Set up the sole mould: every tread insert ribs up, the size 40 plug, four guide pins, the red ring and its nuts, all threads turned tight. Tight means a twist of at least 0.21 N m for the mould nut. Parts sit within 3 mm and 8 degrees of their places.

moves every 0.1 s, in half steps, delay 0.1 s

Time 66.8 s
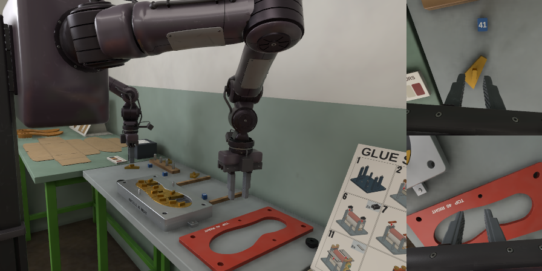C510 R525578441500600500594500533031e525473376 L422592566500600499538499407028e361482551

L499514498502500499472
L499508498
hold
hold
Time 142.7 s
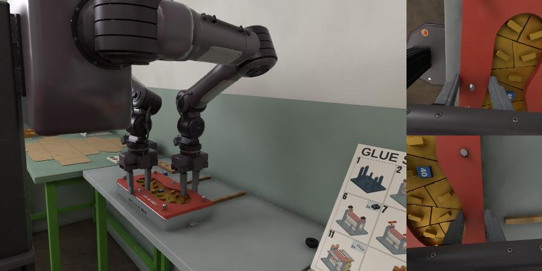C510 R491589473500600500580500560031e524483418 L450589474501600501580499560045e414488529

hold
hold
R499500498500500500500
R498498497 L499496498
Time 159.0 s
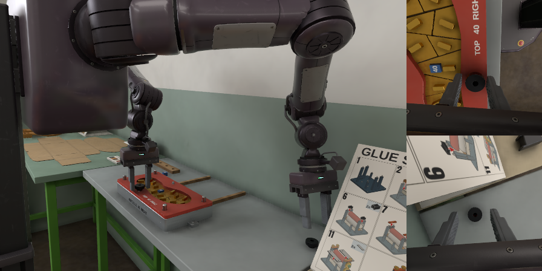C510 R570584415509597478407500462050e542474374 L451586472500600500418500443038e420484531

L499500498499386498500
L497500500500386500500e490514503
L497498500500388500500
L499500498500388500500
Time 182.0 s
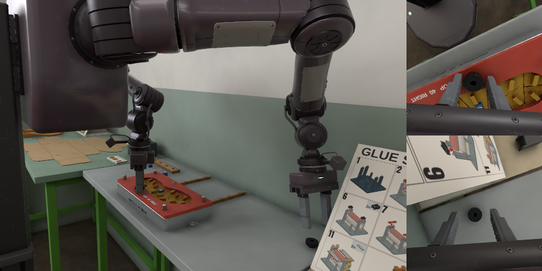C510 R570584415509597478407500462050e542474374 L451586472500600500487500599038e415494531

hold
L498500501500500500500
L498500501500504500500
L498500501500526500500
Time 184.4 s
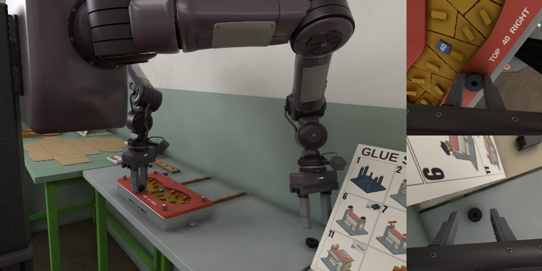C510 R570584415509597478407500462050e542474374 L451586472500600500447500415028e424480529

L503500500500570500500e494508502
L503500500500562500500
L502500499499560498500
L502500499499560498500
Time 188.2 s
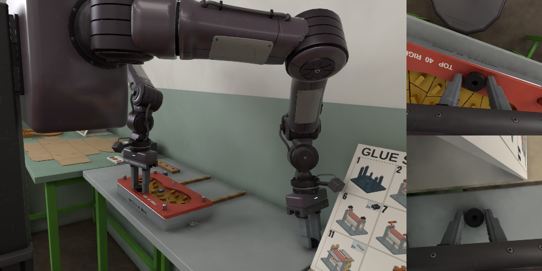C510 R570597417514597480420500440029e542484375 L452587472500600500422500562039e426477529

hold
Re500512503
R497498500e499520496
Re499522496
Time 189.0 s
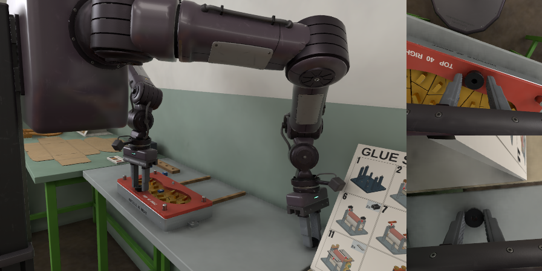C510 R570596418514597481420499440029e542486373 L451585472500600499422500562038e425476529

R466474524500490500500 L472478532500468500500
R445474541500482500500 L457482549500448500500e399502524
R425472557501476502500 L441486570502426499500e355516520
R409474569501472502500 L427490585502410499500e324516504
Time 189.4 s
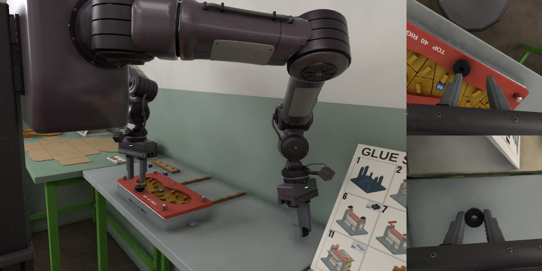C510 R563591423515597482425499434029e542484374 L446579479500600499409500541038e410474533

R402476573501470502500 L422494592500404500500e316512477
R403478574501468502500 L422496592500402500500e323522454
R405482570501468502500 L425498590500400500500e337536433
R406484572501468502500 L424498591500400500500e366532425
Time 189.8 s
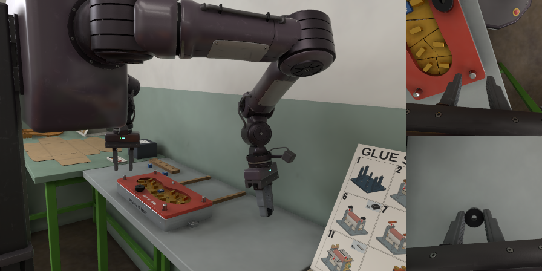C510 R542586439518597487442499418029e541482385 L430578499501600499404500471038e370478529

R406486572501470502500 L429500584501410502500e406516436
R406486572501470502500 L439502571501424502500e444502452
R406488572501468502500e462510578 L457502552501442502500e466498470
R406488572502468499500 L475500533501464502500e486504486
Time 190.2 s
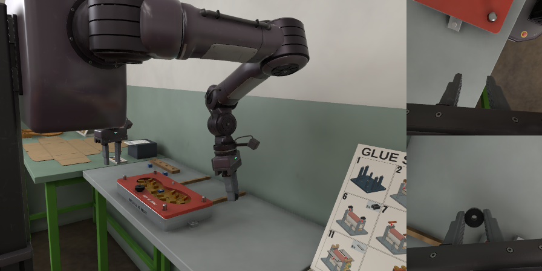C510 R521583456520598492464500407029e535482402 L415578517500600499445500416038e346483513

R405490570502468499500 L487500516501482502500e495502497
R405490570502468499500
R405492570500468497500 L498498497502498499500
R405494570500470497500
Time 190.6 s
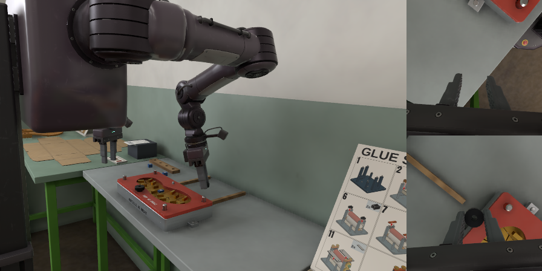C510 R500581472522598498488500401029e524484419 L411579522500600500461500408038e344483511

R413494564502472499500
R425494554502476499500
R445494541500482497500
R466496524502488499500e462510523
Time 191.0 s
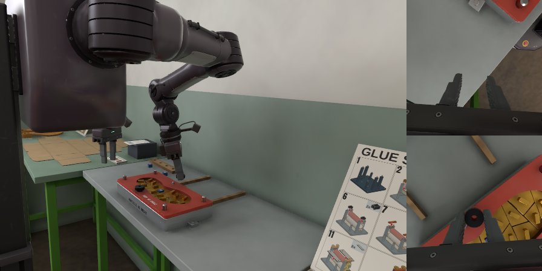C510 R481580487524597502509500400029e507484433 L411579522501600500462500408038e343483510

R483496511502494499500e482512509
R496498501500498500500
hold
hold
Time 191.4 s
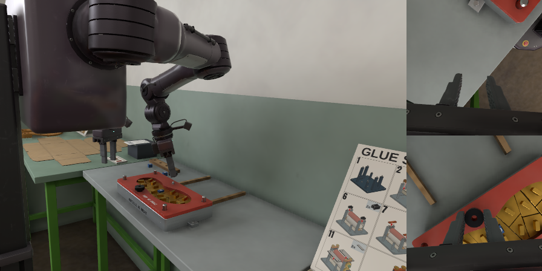C510 R476579491524597503515500401029e502485436 L411579522501600500461500408038e343483510

hold
hold
R499498496
R501498494 L501498494
hold
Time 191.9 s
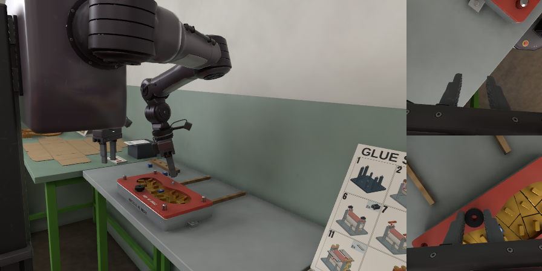C510 R476580491524597503515500401029e502485436 L411579522501600500462500408038e343483510

R502498496
hold
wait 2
R502498493 B500502500
R504498489 B500504500
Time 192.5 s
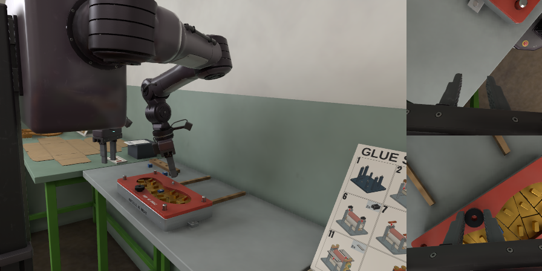C510 R477580491524597503515500401029e503485436 L411579522501600500462500408038e343483510

R507498487 B500507500
R510498484 B500509500
R515498480 B500512500
R515498478 B500513500
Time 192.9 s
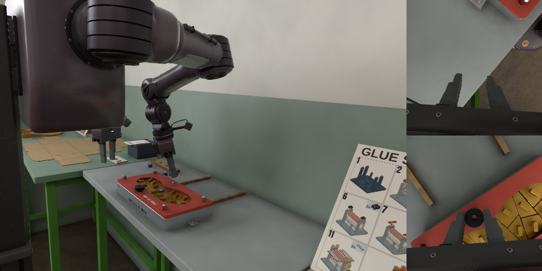C510 R477579490524597504515500401029e504485437 L410579524501600500461500408038e342483512

R516498475 B500514500
R517498474 B500514500
R517498474 B500514500
R516500475 B500514500
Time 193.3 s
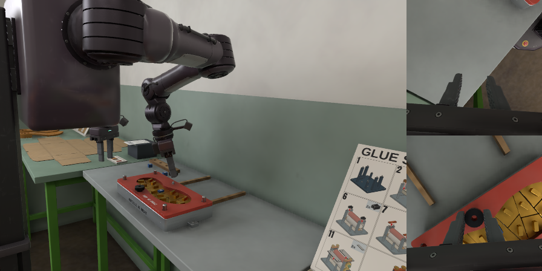C510 R477579491524597504515500401029e505484438 L406579529501600500462500408038e338483517

R515500478 B500513500
R514498482 B500511500
R509498483 B500509500
R506498485 B500506500
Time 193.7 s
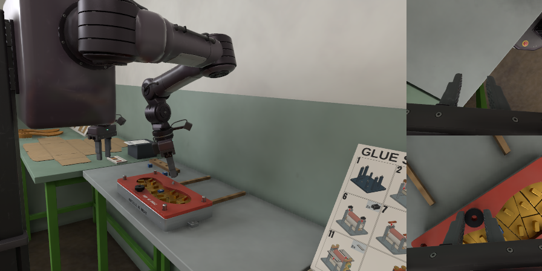C510 R476580491524597503515500401029e506484439 L402579533501600500462500408038e334483522

R505498491 B500503500
hold
hold
hold
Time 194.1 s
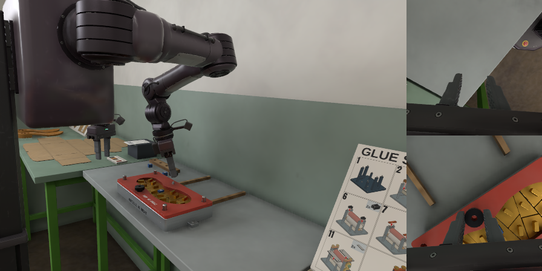C510 R477579491524597503515500401029e506484440 L401579535501600500462500408038e333483523

hold
R499502498
R498508497e492496506
R498512497e489490509 Le502500503
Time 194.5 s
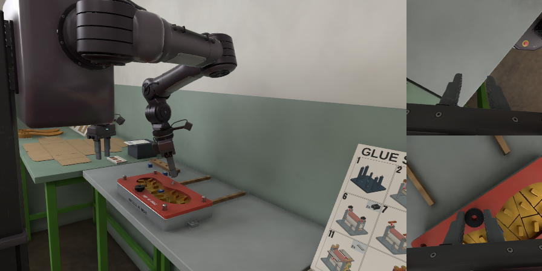C510 R477580491524597503515500401029e506484440 L401579535501600500461500408038e333483523

R498514497e489488511
R498512497e489494509 Le501504502
R499508498e491494507
R500508497e491492507
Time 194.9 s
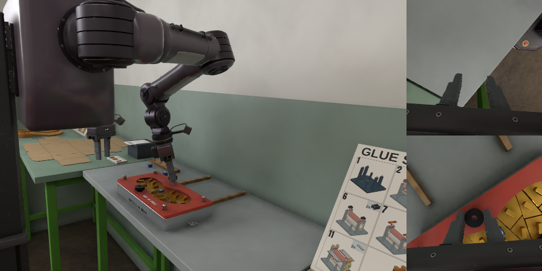C510 R476583491524597503515500401029e504482441 L401579535501600500462500408038e333484523

R502508496502504499500e492496506
R500500497502524499500e487502510
R500500497500552500500
R500500497500580500500e474512518
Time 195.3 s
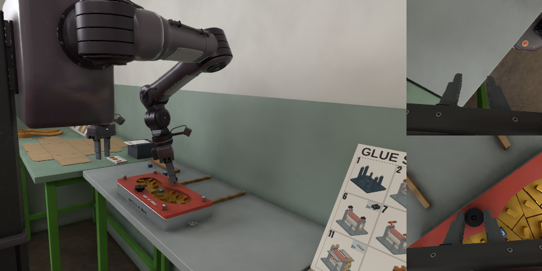C510 R476584491525597501507500400028e502481443 L401579535501600500462500408038e333484523

R499502496500602500500e463492524
R499502496500610500500e466490524
R499500496502612499500e478498515
R499500496502612499500e492506506
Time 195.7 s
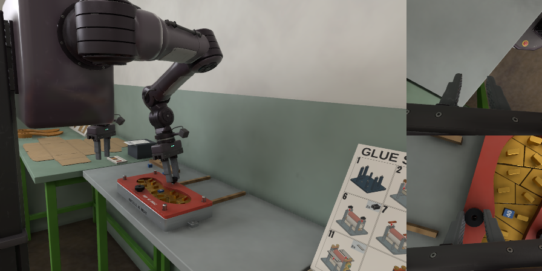C510 R476584490519597484439499421028e496481447 L401579535501600500462500408038e333483523

R498500497502608499500e503514500
R498500497502588499500e509510495
R499500498500564500500e505502496
R499500498500534500500
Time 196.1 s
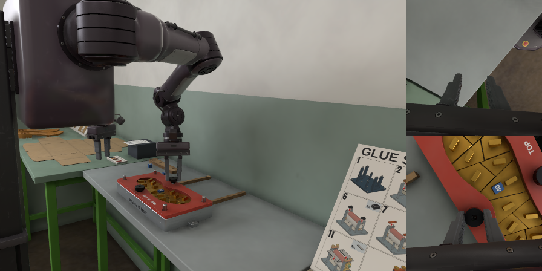C510 R476584490503597475401500487028e497482447 L402579535501600500462500408038e333484523

R499500498502510499500
R499500498502502499500
hold
R499500498500500500510
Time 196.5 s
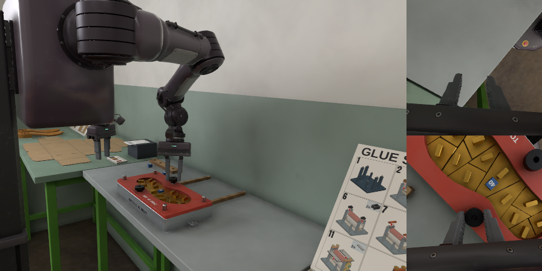C510 R476584490499597475400500503028e498482446 L401579535501600500462500408038e333483523

hold
hold
hold
R499500496503494500500
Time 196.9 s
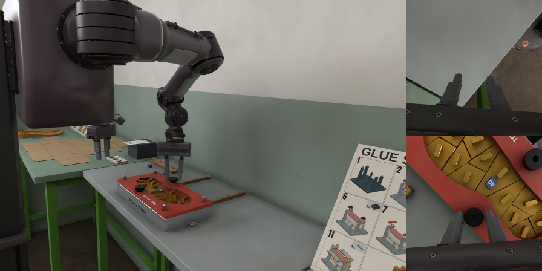C510 R476585490499597475400500503038e498482446 L401579535501600500462500408038e333483523

R501500494508474504500
R502498496513450510500
R500498497517426515500
R500500497517410515500
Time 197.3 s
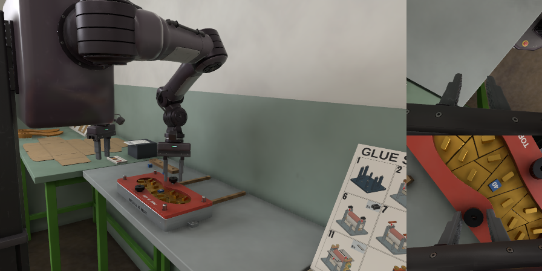C510 R476585490500598480402496483038e500480444 L401579535501600500462500408038e333483523

R500500497516402513500
R500498500516400510500
R499498498516402508500e514480486
R500498497517402505500
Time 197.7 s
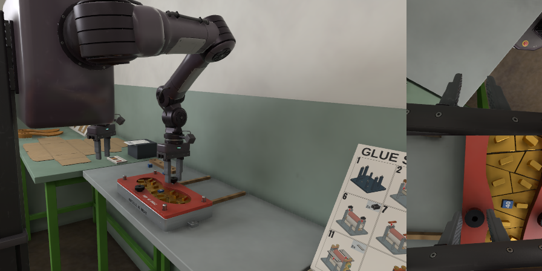C510 R476585491500600492439494421038e504473441 L401579535501600500462500408038e333483523

R500498497510400503500
R500500497503402500500e492486503
R498500497500418500500
R498498497500438500461
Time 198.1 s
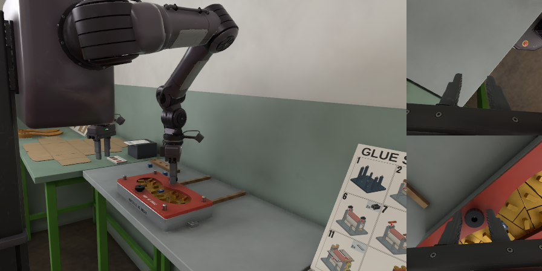C510 R476585491500600500510500401038e505468440 L401579535501600500462500408038e333484523

R499498498500464500500
hold
R500498497
hold
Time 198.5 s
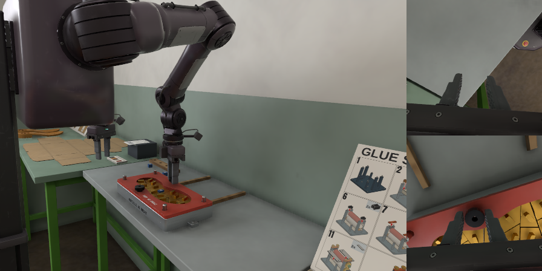C510 R476585490501600500540499408029e503466441 L401579535501600500462500408038e333484523

hold
R502498499501504502500
R502498499501526502500
R502498499500552500500 L500498497
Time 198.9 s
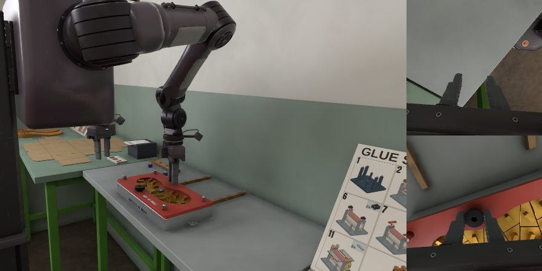C510 R476585490500600500536500407029e503466440 L401579535501600500462500408038e333484523

R502498499500578500500
R500498497502596499500
R500498497502604499500
R500498497500606500500
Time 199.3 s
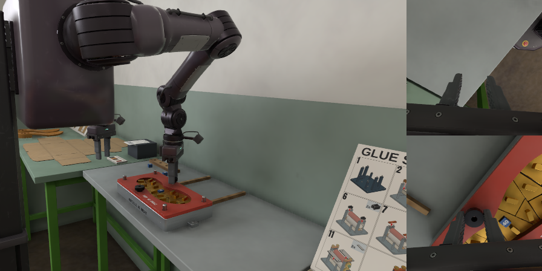C510 R476585491500600500474500403029e507472438 L401579535501600500462500408038e333484523

R500498497500606500500
R500498497500604500500
R500498497500604500500
R500498497500606500500
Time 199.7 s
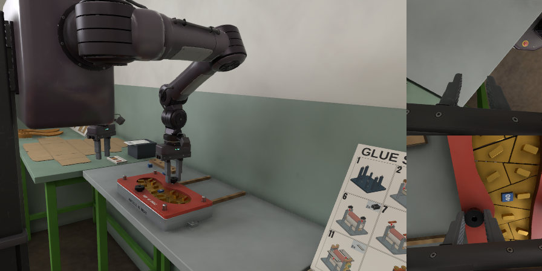C510 R476585491500600500412500452029e511480436 L401579535501600500462500408038e333484523

R500498497500606500500
R499498496500606500500
R499498496500606500500
R498498497500606500500e499512498
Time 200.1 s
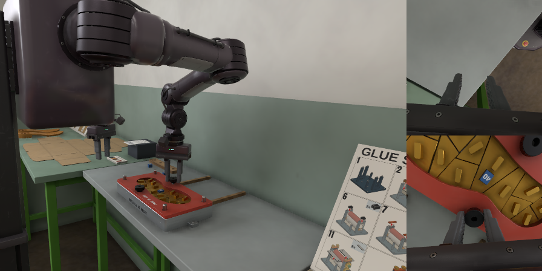C510 R476585491500600500405500531029e513488433 L401579535501600500462500408038e333484523

R498498497500604500500e497500502
R498498497500604500500e495498507
R498498497500606500500e497506502
R498498497500604500500e495502507
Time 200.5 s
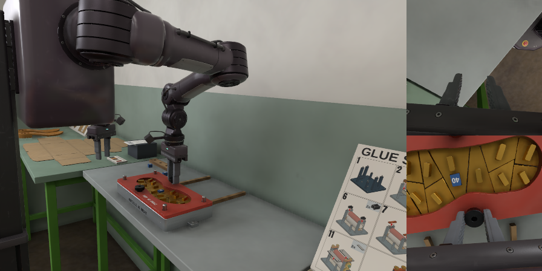C510 R476585491500600500456500590029e513489432 L401579535500600500461500408038e333483523

R498498497500604500500e497492505
R498498497500606500500e495500507
R499498498500606500500e497504502
R499498498500606500500e497504502
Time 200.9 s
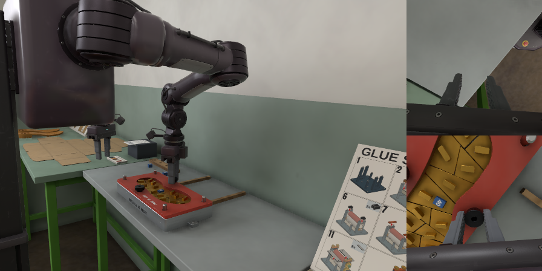C510 R476585490500600500535500594029e513489433 L401579535501600500462500408038e333483523

R499498498500606500500e495496507
R499498498500602500500
R499498498500586500500e498500501
R499498498501564502500e498492504
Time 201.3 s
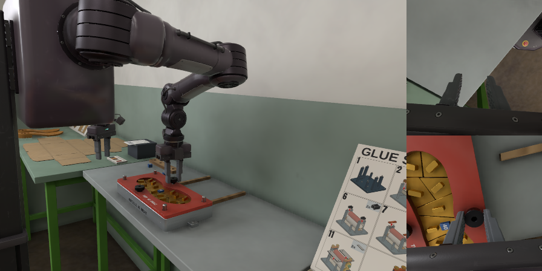C510 R476585490500600500591500542029e513490433 L401579535501600500462500408038e333483523

R499498498501534502500
hold
R499498498500502500500
hold
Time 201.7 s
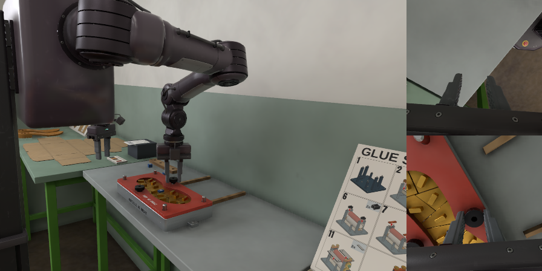C510 R476585490500600500598500521029e513489433 L401579535501600500462500408038e333483523

hold
R499498498501500502510
R499498498501500502509
hold
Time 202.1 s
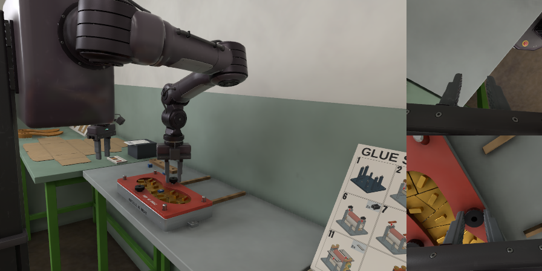C510 R476585490500600500598500520029e513489433 L401579535501600500461500408038e333483523

hold
hold
hold
R500498497500496500500
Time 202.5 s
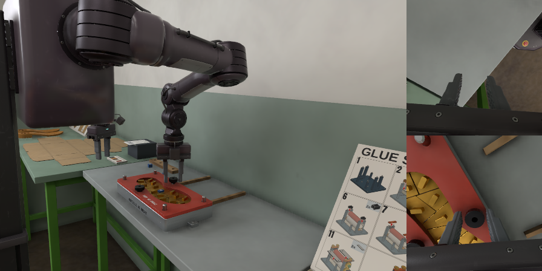C510 R476585491500600500598500521038e513489433 L401579535501600500462500408038e333483523

R500498497500474500500
R500500497502448499500
R499500496502420499500e495474509
R499498496500398500500
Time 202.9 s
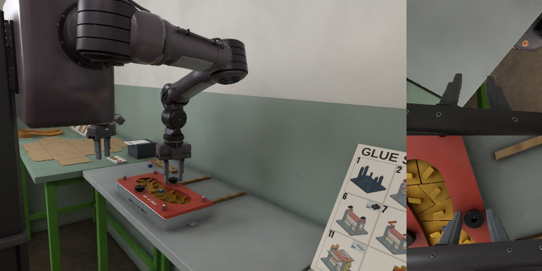C510 R476586491500600500588500547038e512488433 L401579535501600500462500408038e333483523

R500498497500388500500
R500498497500386500500e487460516
R500498497500386500500
R500498497500388500500
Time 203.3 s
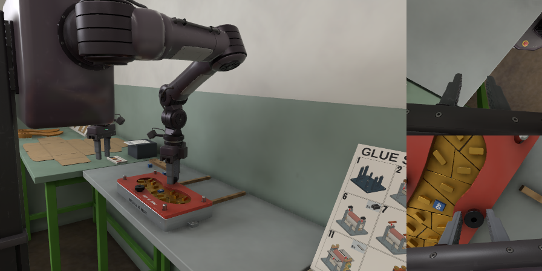C510 R476585491500600500522500597038e511480436 L401579535501600500462500408038e333483523

R498498497500388500500
R500498497500386500500e477458516
R500498497500386500500
R500498497501386502500e488480507
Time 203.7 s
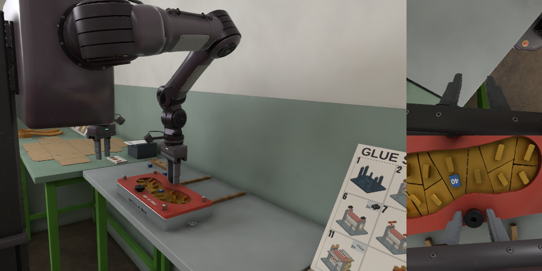C510 R476585491500600499440501580038e506471439 L401579535501600500462500408038e333484523

R499498496501388502500e500500500
R500500497500388500500e504510499
R500500497500386500500e500508503
R500498497500386500500e498500501
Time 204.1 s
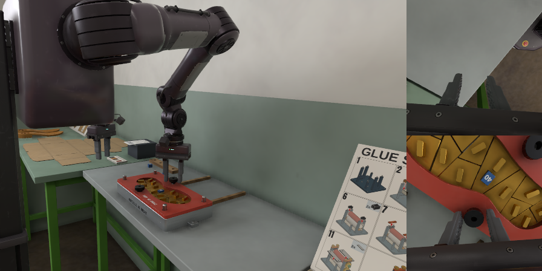C510 R476585491500600499400500506038e505469439 L401579535501600500462500408038e333483523

R499498498501388502500e498500501
R498498497501388502500e498500501
R499500496500386500500e498502501
R500500497502386499500e497500502
